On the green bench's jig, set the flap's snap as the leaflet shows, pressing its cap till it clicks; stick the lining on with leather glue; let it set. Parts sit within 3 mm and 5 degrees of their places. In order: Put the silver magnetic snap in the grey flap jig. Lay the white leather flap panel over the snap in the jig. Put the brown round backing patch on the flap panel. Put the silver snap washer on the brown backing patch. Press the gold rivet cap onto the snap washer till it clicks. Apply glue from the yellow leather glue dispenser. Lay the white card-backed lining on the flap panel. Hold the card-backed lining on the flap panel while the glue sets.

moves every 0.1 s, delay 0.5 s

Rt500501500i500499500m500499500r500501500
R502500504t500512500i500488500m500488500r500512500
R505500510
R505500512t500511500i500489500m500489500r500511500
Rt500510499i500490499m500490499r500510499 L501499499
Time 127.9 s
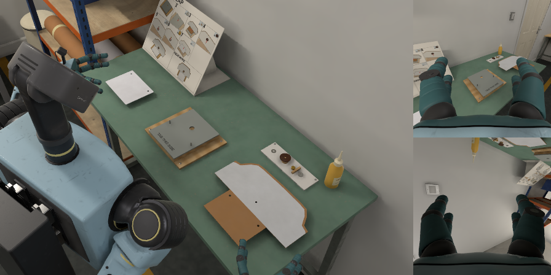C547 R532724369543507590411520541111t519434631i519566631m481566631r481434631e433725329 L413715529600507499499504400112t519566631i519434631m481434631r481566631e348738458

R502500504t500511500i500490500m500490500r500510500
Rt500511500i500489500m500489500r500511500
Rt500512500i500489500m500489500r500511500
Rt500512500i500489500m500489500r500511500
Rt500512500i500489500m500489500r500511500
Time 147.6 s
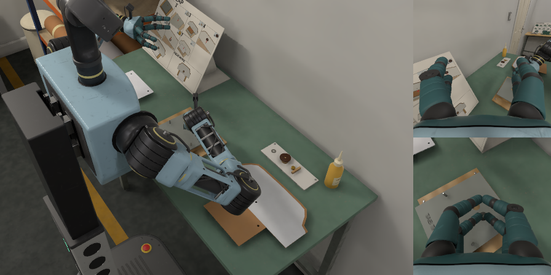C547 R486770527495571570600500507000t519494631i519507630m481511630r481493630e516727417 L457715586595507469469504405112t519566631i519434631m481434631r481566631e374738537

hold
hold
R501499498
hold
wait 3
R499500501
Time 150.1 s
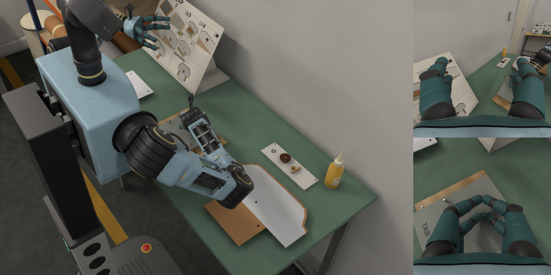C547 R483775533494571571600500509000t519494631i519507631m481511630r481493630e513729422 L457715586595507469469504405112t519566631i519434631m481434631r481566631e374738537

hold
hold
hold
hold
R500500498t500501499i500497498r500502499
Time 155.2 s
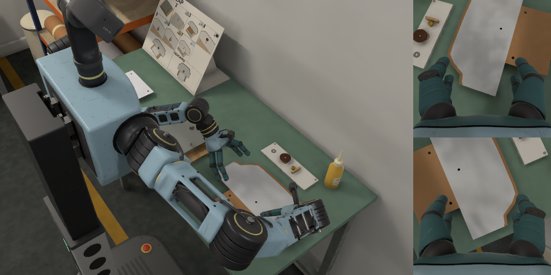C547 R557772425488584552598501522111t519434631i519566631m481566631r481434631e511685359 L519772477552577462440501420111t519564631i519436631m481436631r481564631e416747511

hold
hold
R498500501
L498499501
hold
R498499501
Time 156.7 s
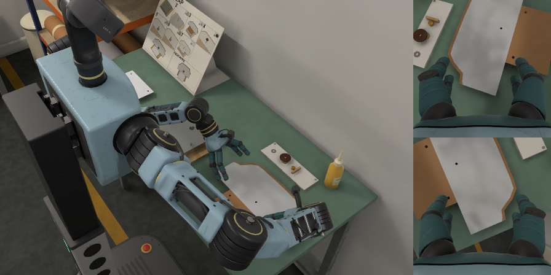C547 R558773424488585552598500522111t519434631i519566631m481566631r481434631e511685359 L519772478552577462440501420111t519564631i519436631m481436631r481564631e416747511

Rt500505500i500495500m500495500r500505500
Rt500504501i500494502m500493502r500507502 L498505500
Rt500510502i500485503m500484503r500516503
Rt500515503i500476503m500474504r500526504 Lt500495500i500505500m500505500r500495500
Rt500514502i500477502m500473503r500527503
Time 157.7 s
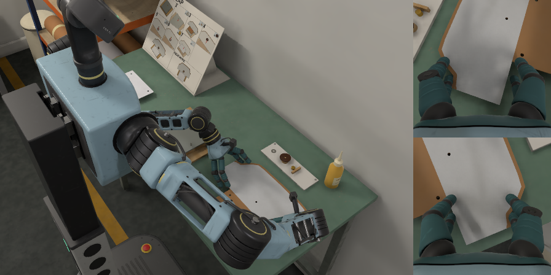C547 R558782426488585552598500522070t519454634i519540634m481558632r481442632e513690362 L521781477551577461440500420104t519560631i519440631m481438631r481560631e417747510

Rm500497501r500504501 Lt500482501i500527501m500532501r500472501
Rm500496501 Li500522500m500529501
Rr500504501 Lt500511498i500485498m500501499r500500499
Rm500495501r500505501
Rm500494501 Lt500514498m500501499
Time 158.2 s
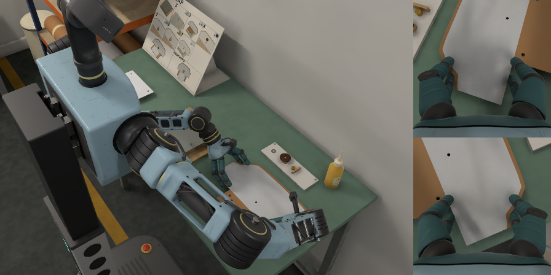C547 R558782426488585552598500522096t519443631i519556631m481560630r481440630e513690362 L521782477551577461440500420085t519551632i519450633m481442632r481556632e417747510

Rm500494502r500505502
Rm500494502r500506502 Lr500497500
Rm500494502 Lm500503500
Rm500493502r500507502 Li500499499m500504500
Rr500508502 Lr500496500
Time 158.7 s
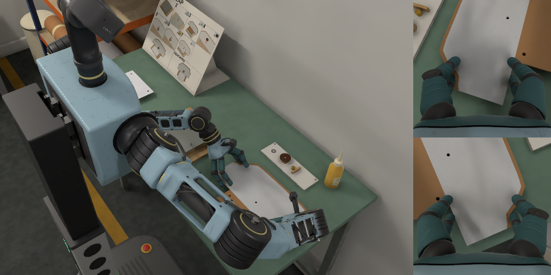C547 R558782426488585552598500522099t519443631i519558631m481560630r481441630e513690362 L521782477551577461440500420090t519554631i519448633m481442631r481558631e417747510

Lm500505501r500496501
hold
Rm500493501r500509502 Lm500505502r500496501
Lr500495501
R498497501m500492501r500510502 L499497501
R498485501 L498485501m500506502r500495502
R496471504m500492502r500511502 L496471504r500494502
R488462517 L488462516m500507502
R478462531 L478462530
R468472546m500491502r500511502 L469473545
R462484555m500490502 L463485555m500508501r500494501
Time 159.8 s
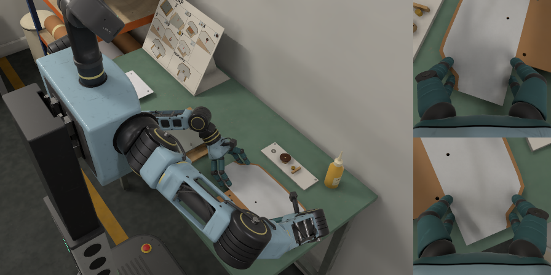C547 R558781426488585552598500522099t519443631i519558631m481559631r481440631e513689361 L521781477551577461440500420095t519555631i519444631m481443631r481557630e417747510

R459493560r500512502 L459494560r500493501
R458497562r500512503 L458497561
R458498562m500489502e517516521 L458499561
R457498562 L458499561m500508501
R457498562 L457500562
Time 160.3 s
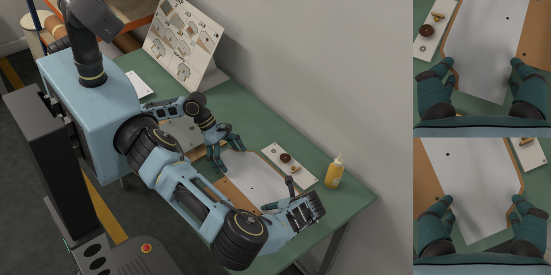C547 R551769436488585551598500522099t519443631i519558631m481559631r481441631e511686359 L514769487552576461440500420095t519555631i519444631m481443631r481557631e411747517

R457499562m500488502r500513502 L457500562r500492501
R457499562 L457499562m500509502r500492502
R457499562 L458499562
R457498562m500487502r500513502 L457499562m500510502
R457499562e513526555 L458500562
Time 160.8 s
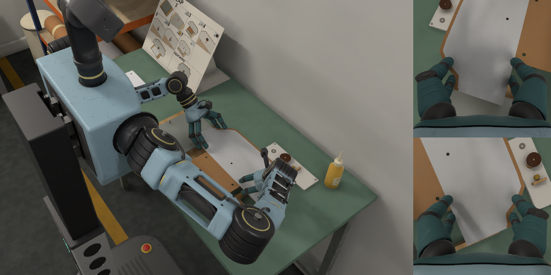C547 R536768461488585551598500522099t519443631i519558631m481559631r481441631e518693368 L499768512551576461440500420095t519555631i519444631m481443631r481557631e395746528

R458501561m500486503r500513502e510525559 L458502561
R459505558r500514502 L459506558m500511502
R464511549 L465511550r500492501
R471514538 L471515538
R481512523m500485502 L482512523m500512502r500491501
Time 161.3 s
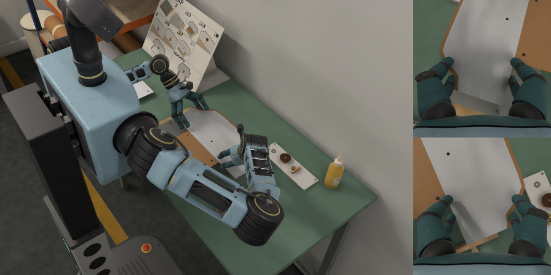C547 R520769486488585551597501523099t519443631i519558631m481559631r481442631e526704386 L483768537551576461440500420095t519555631i519444631m481443631r481556631e382740537

L490507511
Rr500514502
Rm500484502 Lm500513502
hold
Rm500484503r500515503
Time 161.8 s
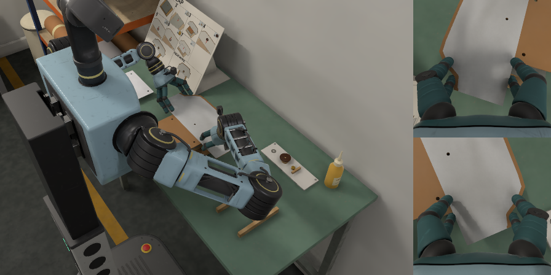C547 R506772507488585551597500522099t519443631i519558631m481559631r481442631e527712405 L469772558551576461440499420095t519555631i519444631m481443631r481556631e375736541

Rr500516503 L500500499m500513502
R500501499500501499500 L500502499
R500502499500501498500r500517503 L501504499500500498500r500490502
R500504499 L501506499m500513502
R500505499501501498500 L501507499
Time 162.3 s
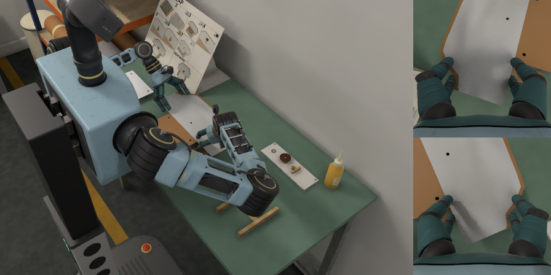C547 R505773509488585551597500522099t519443631i519558631m481558631r481441631e526713406 L468773560551577461440500420095t519555631i519444631m481444631r481557631e375736541

R500506499 L501507499
R500506499r500518502 L500506498m500513502r500489502
R500506499m500484502 L500506498
R500506499 L499507498r500488502
R500506499m500483502r500518503 L499507499
R500506500 L500507499
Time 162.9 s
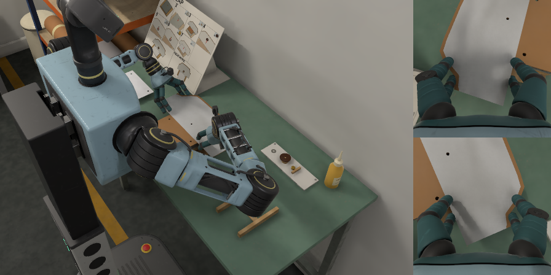C547 R505775508490585552598498522099t519443631i519558631m481558631r481441631e526714406 L468775560552576461440500420095t519555631i519444631m481444631r481557631e375736540

R500506500 L500506499r500488502
R499506499500501500500r500519503 L500506499
R499505499m500483502 Lm500514502r500487502
hold
hold
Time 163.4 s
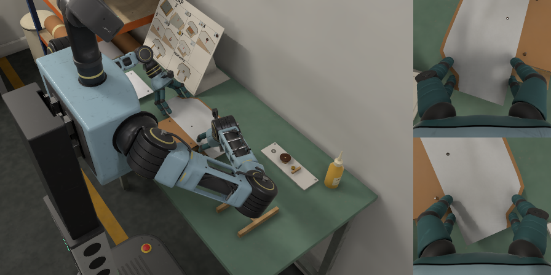C547 R506778508490585552598498522099t519443631i519558631m481558631r481441631e525715406 L468778560552576461440500420095t519555631i519444631m481444631r481557631e375737540

Rr500520503
Lr500487502
Rm500482503
Rm500499500r500501500
Rt500499500i500501500m500500501r500499500
Rt500496501i500503501m500502501r500497501 Lr500486502
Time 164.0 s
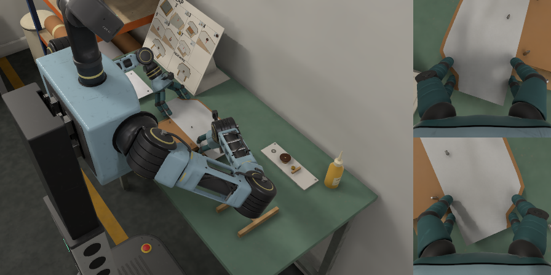C547 R505779508490585552598498522099t519443631i519558631m481560630r481440630e525715406 L468780560552576461440501420095t519555631i519444631m481444631r481556631e376737539

Rt500493501i500506501m500504501r500495501
Rt500493500i500507500m500505500r500495500
Rm500504500r500496500
hold
Rt500499500
hold
R500499499 Lt500505500i500496500m500510503r500490503
R500493499 Lt500511500i500490500m500502504r500498504
R500486499 Lm500500504r500499504
R500479499 Lm500499503r500500503
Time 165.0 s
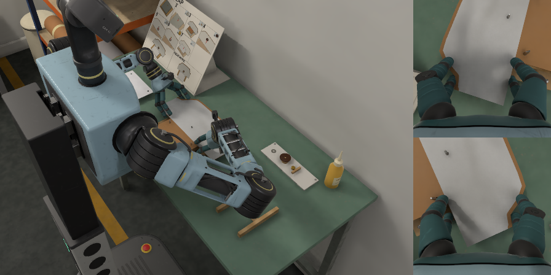C547 R505780508491585552598498521111t519434631i519566631m481566631r481434631e525716406 L468780560552576461440500420095t519555631i519444631m481444631r481556631e376737539

R500476499t500504500i500495500m500495500r500505500 Lm500498502r500501502
R506476497498503501500t500512500i500488500m500488500r500512500e507487500 Lm500498500r500502500
R515478496496507501500i500488500m500488500 Lm500497499r500503499
R526487493492512502500t500511500i500489500m500489500r500511500 Lm500497499r500504499
R535496491490515502500t500511500i500489500m500489500r500511500 Lm500496498r500505497
R541504490489518503500t500511497i500489497m500489497r500511498 Lm500497498
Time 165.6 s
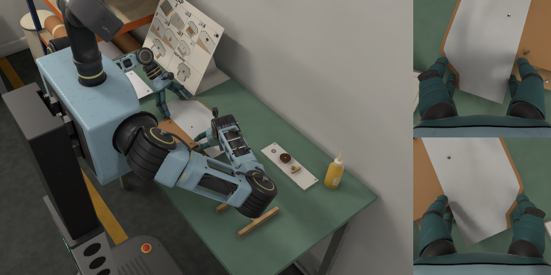C547 R506774508491585552598498521111t519435631i519565631m481565631r481435631e526714406 L468780560552576461440500420112t519566631i519434631m481440634r481559634e376737539

R543508489488519503500t500511493i500489493m500489493r500511494 Lm500497498
R544509489488520503500t500514485i500487486m500487486r500512487 L499493499r500502499
R545509489487520503500t500515483i500484483m500484483r500516482 L499486499
R545509489487520503500t500512487i500486486m500486486r500514485 L499479499
R545509489487520503500t500499500i500499499m500499499r500501499 L499475499
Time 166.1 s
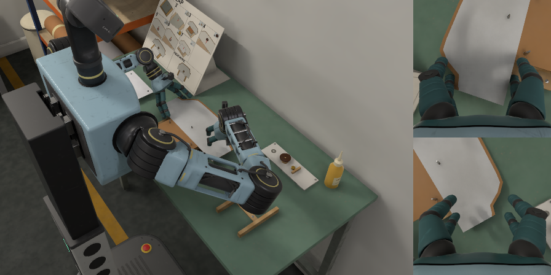C547 R516770506496590544600502506078t519453631i519548631m481548631r481452631e528710406 L469780560552576461440500420112t519567631i519434631m481436633r481564632e376737539

R544509489488520502500t500504498i500493497m500493497r500507497 L493470503
R544509489488520502500t500501499i500499499m500499499r500501499 L485465508
R544509489487520502500t500507495i500491495m500491495r500510495e500494523 L472463515500500499500e485489504
R545509489487520502500t500508496i500488494m500488494r500512494 L461465521e481487503
R544509489487519502500t500500499i500500498m500500498r500500498 L460470521
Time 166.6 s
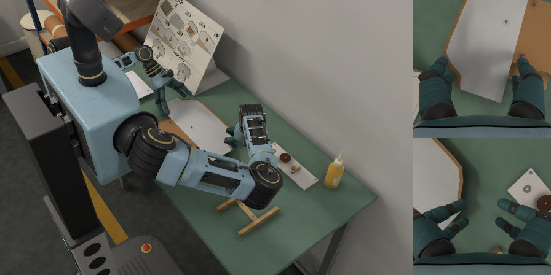C547 R534774501501596529597506478041t519471614i519529614m481529614r481470614e528709409 L468775560553576461440501420112t519566631i519434631m481434631r481566631e375736540

R543509490488519502500t500500499i500500498m500500498r500500498 L464476519
R538508491490517502500t500496500i500507500m500506500r500494500 L476485512
R531506492492514501500t500498500i500504500m500504500 L487492506
R521504494495509500500
hold
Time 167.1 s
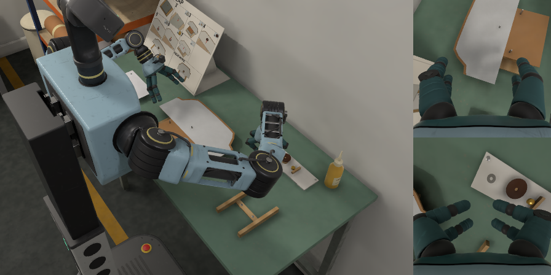C547 R552778496502599511587504451026t519478611i519520611m481521611r481479611e529707418 L458761566553575462440501420112t519566631i519434631m481434631r481566631e368732542

hold
L499499499
hold
R499499499500500500500
hold
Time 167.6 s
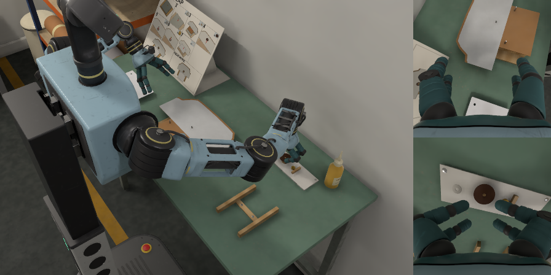C547 R564781493500600500577500436036t519474611i519526611m481526611r481474611e527706428 L452757570553575461440501420112t519566631i519434631m481434631r481566631e366730542

hold
L500499498
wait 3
R500507498
R500514498
R499517498
R499516498
R500513498
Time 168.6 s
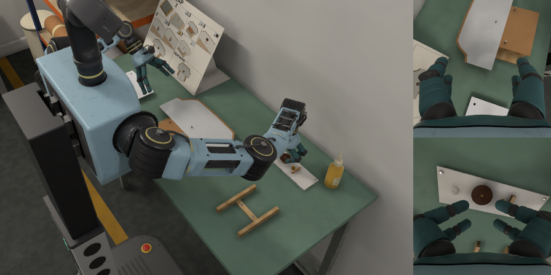C547 R564781493500600500577500436036t519474611i519527611m481526611r481474611e527706428 L452757570553575461440501420112t519566631i519434631m481434631r481566631e366730542

R500510498
R499507499
hold
hold
Rt500504498i500496498m500496498r500504498
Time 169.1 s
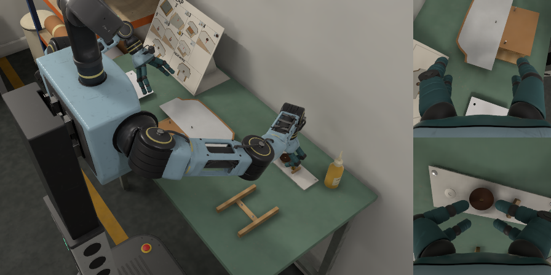C547 R564787493500600500577500436036t519474611i519527611m481526611r481474611e525709430 L452757570553575461440501420112t519566631i519434631m481434631r481566631e366730542

Rt500510498i500490498m500490498r500510498
Ri500490498m500490498
R500500498t500506499i500494499m500494499r500506499
Rt500504500i500495500m500495500r500505500
Rt500502499i500498499m500498499r500503498
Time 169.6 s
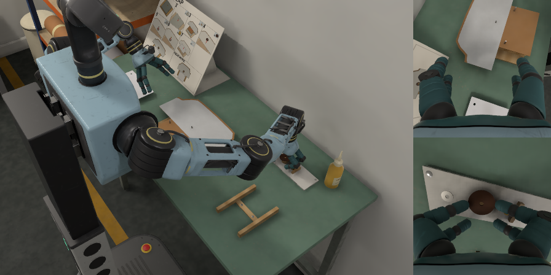C547 R564789493500600500577500436036t519474611i519526611m481526611r481474611e525709431 L452757570553575461440501420112t519566631i519434631m481434631r481566631e366730542

Rt500503499i500496498m500496498r500505498
Ri500496497
Ri500495497m500497498r500503498
hold
hold
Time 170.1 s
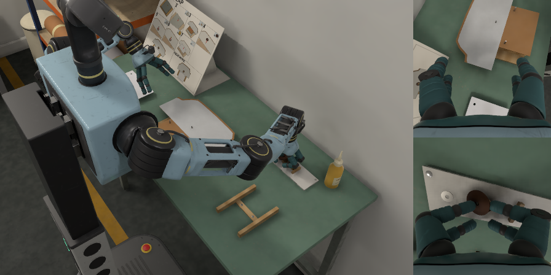C547 R564788493500600500577500436017t519484609i519517609m481516609r481484609e525709431 L452757570553575461440501420112t519566631i519434631m481434631r481566631e366730542

hold
R499491499
R498481499
R491468502t500502500i500496498m500500501r500500501
R482461505t500499502i500501502m500502503r500498503
R466467510t500499501e508489490
R468480509m500501502r500498502
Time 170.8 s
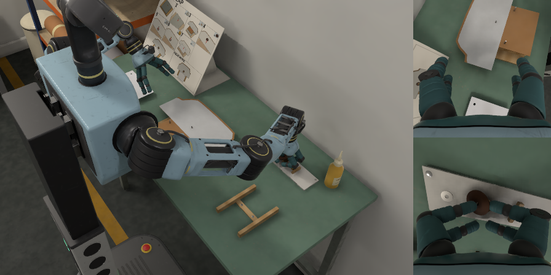C547 R564788493500600500577500436015t519485608i519517609m481513607r481488606e525709431 L452757570553575461440501420112t519566631i519434631m481434631r481566631e366730542

R477491506
R490497502
hold
hold
R501500498499495500500t500498500i500503500m500503500r500497500
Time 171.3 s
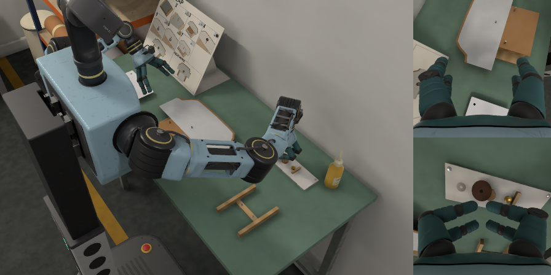C547 R558777495501600500577500436012t519486609i519514609m481514609r481486609e528706425 L452757570553575461440501420112t519566631i519434631m481434631r481566631e366730542

R503501498499490500500t500488502i500512502m500512502r500488502
R506502499498485500500i500512502m500512502r500488502
R507503499497481500500
R508503499496478500500t500496501
R509503498496477500500
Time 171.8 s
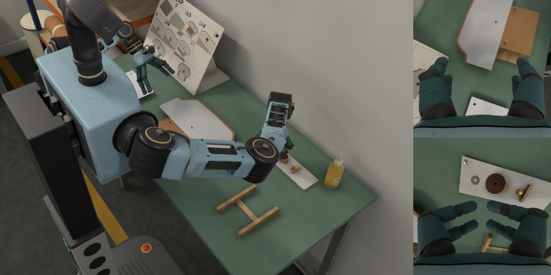C547 R554776496500600500577500436013t519485609i519514609m481514609r481486609e528705426 L452757570553575461440501420112t519566631i519434631m481434631r481566631e366730542

R509503498496476500500
R509503498496476500500
R508503499496476500500
R509503499496476500500
R508503499496476500500
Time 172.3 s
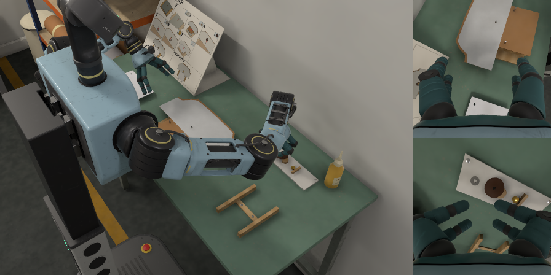C547 R557777496500600496590498456036t519474611i519526611m481526611r481474611e527705430 L452757570553575461440501420112t519566631i519434631m481434631r481566631e366730542

R509503498496476500500
R508503498496476500500
R509503498496477500500
R508503499496477501500
R508503498496477501500
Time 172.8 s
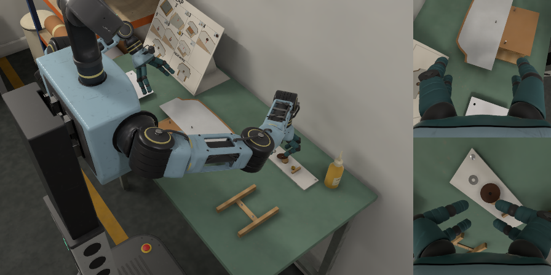C547 R560779496502600491599497488037t519473611i519526611m481526611r481473611e525704435 L452757570553575461440501420112t519566631i519434631m481434631r481566631e366730542

R507502498496480500500
R505501498497484500500
R503500498498490500500
hold
hold
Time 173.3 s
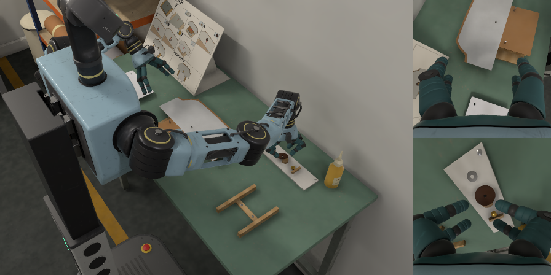C547 R564780495504599486598499521037t519473611i519527611m481526611r481473611e523704441 L452757570553575461440501420112t519566631i519434631m481434631r481566631e366730542

R500500499500499499500
hold
hold
R500506496
R500513495
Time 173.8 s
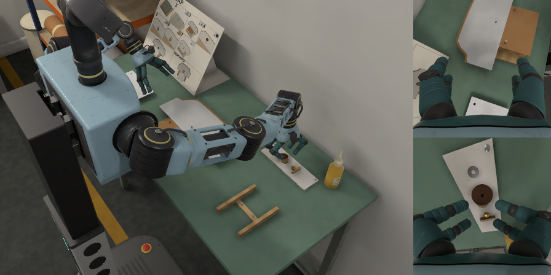C547 R566781495506598483593500538037t519473611i519527611m481526611r481473611e521704443 L452757570553575461440501420112t519566631i519434631m481434631r481566631e366730542

R500516495
R500515495501500500500
R500512496
R500510496
hold
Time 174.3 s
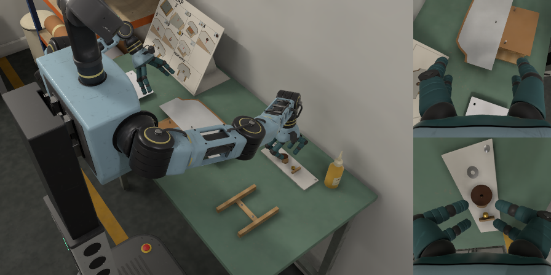C547 R566782495507598483592500538037t519473611i519527611m481526611r481473611e521705444 L452757570553575461440501420112t519566631i519434631m481434631r481566631e366730542

hold
hold
Rt500504498i500496498m500497498r500504498
R499500498t500510498i500490498m500491498r500510498
Rm500491498
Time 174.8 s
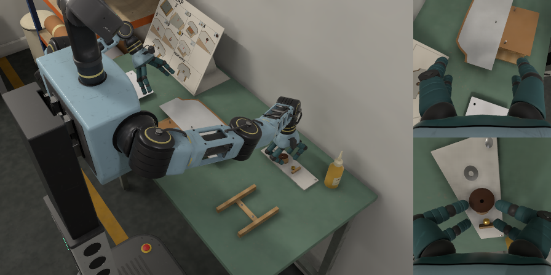C547 R567787494507598484592500538037t519473611i519527611m481526611r481473611e519707446 L452757570553575461440501420112t519566631i519434631m481434631r481566631e366730542

Rt500506499i500496499r500506499
Rt500500498i500500499m500494499r500505499
Rt500503497i500496497m500498498r500502498
Rt500505496i500493496m500497497r500503497
Rt500505498r500502498
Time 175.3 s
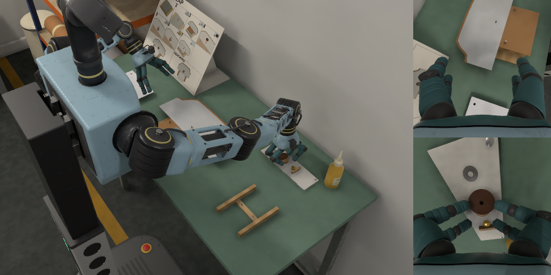C547 R567788494507598484592499538028t519478610i519523610m481522610r481478610e519707446 L452757570553575461440501420112t519566631i519434631m481434631r481566631e366730542

Rm500499499
Ri500494498
hold
hold
R500497499
